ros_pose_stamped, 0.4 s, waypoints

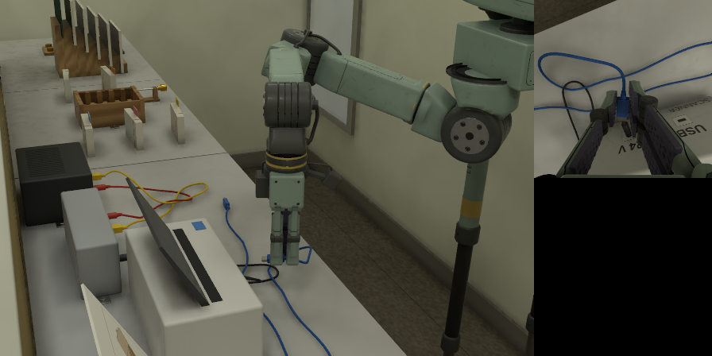R 642 96 100, 1 2 -100, 32 95 2, 15. Base. Camera 1025 1044 666, -32 -86 -39, -94 34 1
pose: {position: {x: 0.6422, y: 0.0963, z: 0.1005}, orientation: {x: 0.164, y: 0.986, z: 0.009, w: 0.002}}
gripper: {position: 0.0147}
base: {forward: 0.0000, left: 0.0000, turn_left: 0.000}

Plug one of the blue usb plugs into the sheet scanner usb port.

pose: {position: {x: 0.6645, y: 0.1693, z: 0.0819}, orientation: {x: 0.015, y: 1.000, z: 0.008, w: 0.003}}
gripper: {position: 0.0000}
